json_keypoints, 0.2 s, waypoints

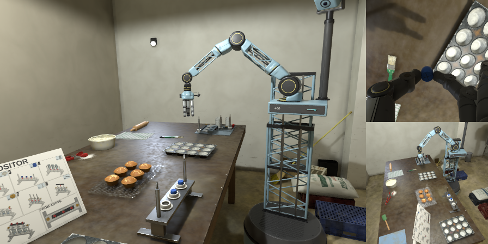R 225 -727 258, 1 0 -100, 84 54 1, 19, tips 0 -22 176, 30 108 171, 0 20 178, -30 96 176. Base. Camera 1874 212 566, -84 -50 -20, -51 86 -3
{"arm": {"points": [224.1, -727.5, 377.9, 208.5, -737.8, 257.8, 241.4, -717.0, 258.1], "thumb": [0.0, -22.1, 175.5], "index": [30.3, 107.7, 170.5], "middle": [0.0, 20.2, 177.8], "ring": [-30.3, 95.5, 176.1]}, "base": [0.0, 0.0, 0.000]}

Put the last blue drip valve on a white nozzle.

{"arm": {"points": [225.4, -727.3, 377.9, 215.7, -733.8, 257.8, 236.3, -720.7, 257.9], "thumb": [0.0, -2.6, 167.7], "index": [30.3, 107.8, 170.6], "middle": [0.0, -8.9, 164.9], "ring": [-30.3, 95.2, 176.2]}, "base": [49.4, 1.4, 0.059]}
